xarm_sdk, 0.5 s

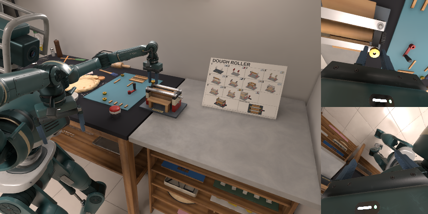R 199 -120 1133, 0 -1 -100, -84 -54 1, 110. L 492 489 1042, 1 1 -100, -86 52 0, 36. Base. Camera 510 -673 1573, 2 85 -52, 100 -2 0
right.set_servo_cartesian([199.4, -120.5, 1133.0, 179.7, -0.2, -57.6])
right.set_gripper_position(850)
left.set_servo_cartesian([491.8, 489.3, 1041.8, -179.9, 0.5, -121.1])
left.set_gripper_position(278)
base.move(0.0, 0.0, 0.0)

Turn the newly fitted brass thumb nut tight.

right.set_servo_cartesian([199.3, -120.4, 1133.0, 179.7, -0.2, -57.6])
left.set_servo_cartesian([491.6, 490.0, 1041.9, -179.3, 0.0, -59.2])
base.move(0.0, -0.1, 0.0)
